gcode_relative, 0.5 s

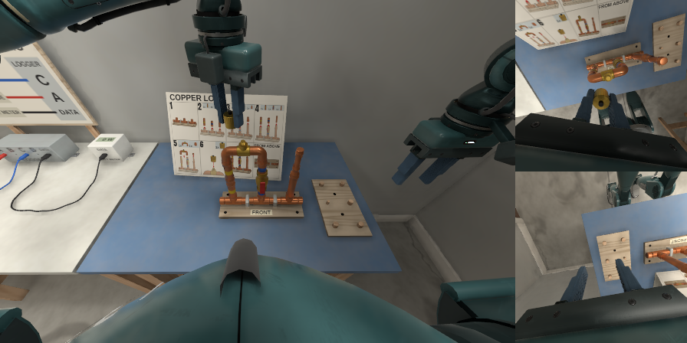R 327 -348 235, -1 2 -100, 2 100 2, 52. L 423 26 332, 0 1 -100, -52 -85 -1, 26. Base. Head -4 46. Camera 110 -6 502, 69 -5 -72, -7 -100 0

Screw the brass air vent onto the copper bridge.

T2 G91 G1 X2.4 Y-10.0 Z-16.1 A0.0 B-0.2 C0.9 S0.0
